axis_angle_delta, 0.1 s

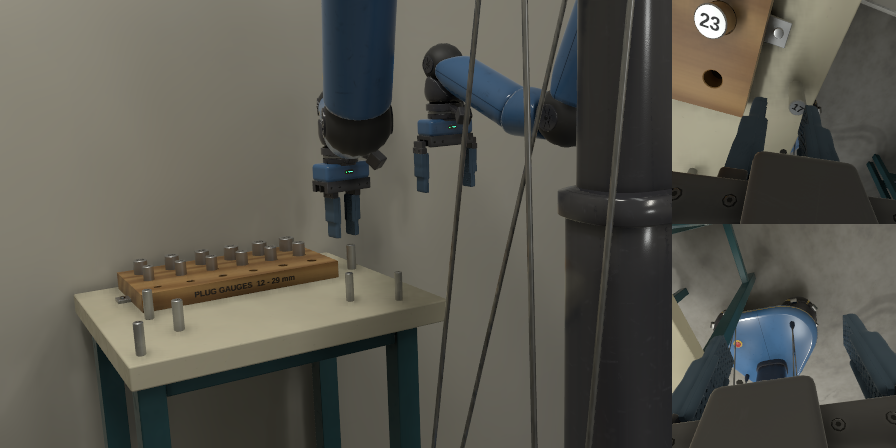R 526 -183 140, 0 0 -100, 0 -100 0, 94. L 539 34 76, 0 1 -100, 15 -99 -1, 29. Base. Camera -715 649 358, 89 -42 -19, -44 -90 -5

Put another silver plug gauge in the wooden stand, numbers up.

right position: 0.0 0.0 0.0
left position: -0.2 -1.4 -0.3; rotation: -0.60 -0.36 -0.71 0.7
